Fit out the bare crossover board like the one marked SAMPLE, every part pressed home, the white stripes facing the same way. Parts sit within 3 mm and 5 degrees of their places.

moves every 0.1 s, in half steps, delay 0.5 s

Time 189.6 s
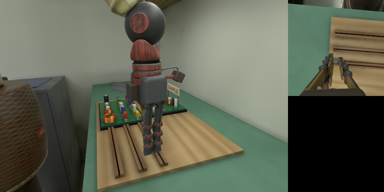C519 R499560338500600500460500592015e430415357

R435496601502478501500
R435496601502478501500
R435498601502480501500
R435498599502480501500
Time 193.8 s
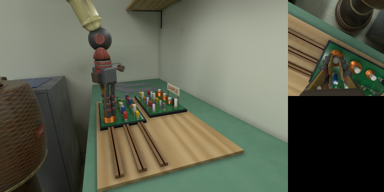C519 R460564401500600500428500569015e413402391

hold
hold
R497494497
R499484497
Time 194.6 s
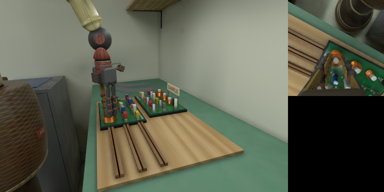C519 R460564400500600500428500569030e412402391

R456392488
R445400487
R443414486
R453438489
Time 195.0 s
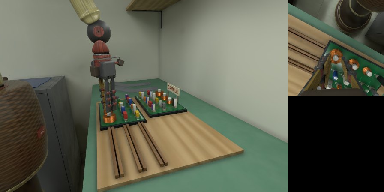C519 R459556400500600500428500569032e408398390

R471460493
R485482495
hold
hold
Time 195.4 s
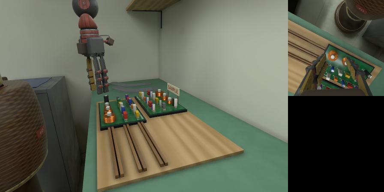C519 R450536398501600500428501569064e388386386

hold
hold
hold
hold
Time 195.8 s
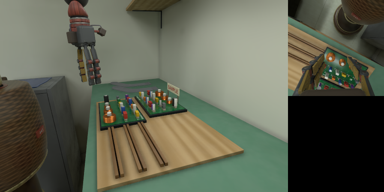C519 R445529397500600500428500569070e377382384

hold
hold
hold
hold
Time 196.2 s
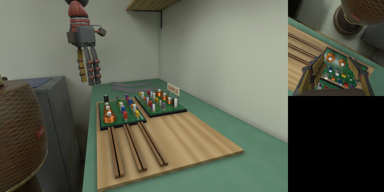C519 R445529397500600500428500569070e377382384

hold
hold
hold
hold
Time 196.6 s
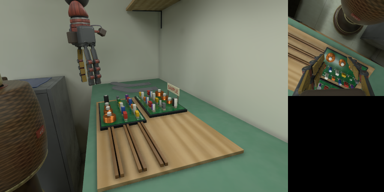C519 R445529397500600500428500569070e377382384

hold
hold
hold
hold
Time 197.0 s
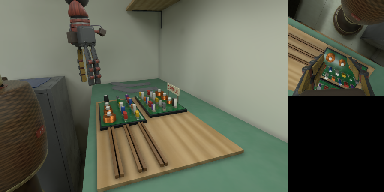C519 R445529397500600500428500569070e377382384

done
